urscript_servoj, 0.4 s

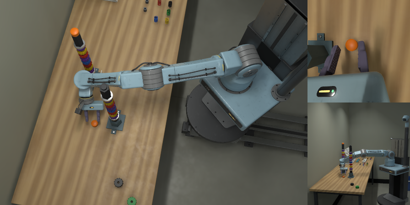R joints 21 81 -36 45 -67 -94 -90, 730 -264 760, 42 57 -71, 81 -59 0, 42. Torso joints 477. Base. Camera 760 268 2211, -21 -27 -94, -80 60 1
servoj([0.3600, 1.4156, -0.6236, 0.7938, -1.1638, -1.6419, -1.5695])
rq_move(105)
set_torso([0.477])
set_base([0.000, 0.000, 0.0000])

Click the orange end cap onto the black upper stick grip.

servoj([0.3467, 1.4214, -0.6245, 0.8062, -1.1601, -1.6255, -1.5822])
set_base([0.000, 0.000, -0.0003])
